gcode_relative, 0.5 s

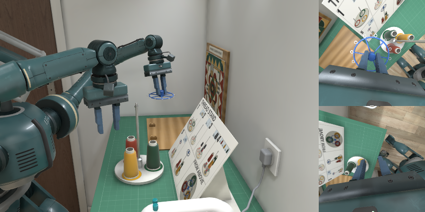R 403 -34 305, 0 0 -100, -71 -71 0, 36. L 453 386 291, 19 -16 -97, -68 -73 -1, 21. Base. Camera 711 -650 605, -23 91 -33, 97 24 -1

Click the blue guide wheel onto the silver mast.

T2 G91 G1 X-29.8 Y-97.8 Z51.1 A0.0 B0.0 C0.0 S11.7
